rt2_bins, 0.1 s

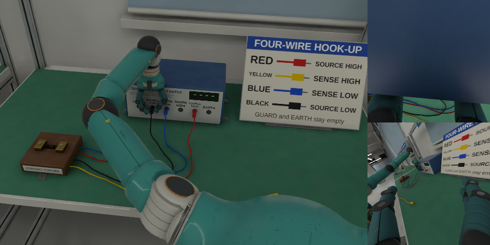R 457 -238 179, 41 91 -9, 84 -41 -37, 126, tips 0 -75 146, 12 74 147, -12 74 147. L 605 445 67, 3 1 -100, 21 -98 0, 15, tips 0 15 145, 12 -17 147, -12 -17 147. Base. Camera -344 114 768, 78 18 -60, 24 -97 2

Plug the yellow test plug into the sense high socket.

0 128 128 128 128 128 128 0 128 128 128 128 128 128 128 128 128 123 128 134 128 128 126 217 128 128 128 128 128 128 128 128 128 128 128 128
